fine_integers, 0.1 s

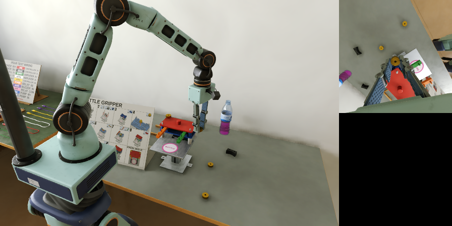R 338 -352 261, 0 -1 -100, -94 35 -1, 25. Base. Camera -457 -562 743, 81 35 -46, 40 -92 0
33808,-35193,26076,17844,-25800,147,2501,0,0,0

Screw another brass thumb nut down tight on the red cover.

36173,-31367,27505,21101,-23285,20,1467,1,-11,-1
